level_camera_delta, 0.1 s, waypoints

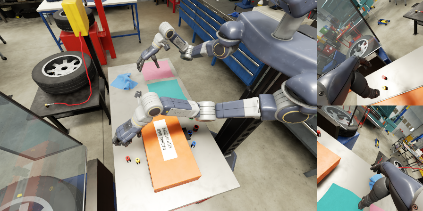R -66 545 750, 0 100 0, -97 0 -26, 96, tips 15 -12 123, 21 106 124, 4 106 125, -13 107 122, -28 104 102. L -138 590 294, 1 100 0, 94 -1 34, 74, tips 15 -3 125, 24 -91 126, 6 -92 125, -10 -40 67, -21 -39 60. Base. Camera 817, -1 77 63, 100 1 0

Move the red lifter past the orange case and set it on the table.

R500500500500500500500 L495510496500499500496t500497500i500503500m500503500r500500500l500500500 B500500500
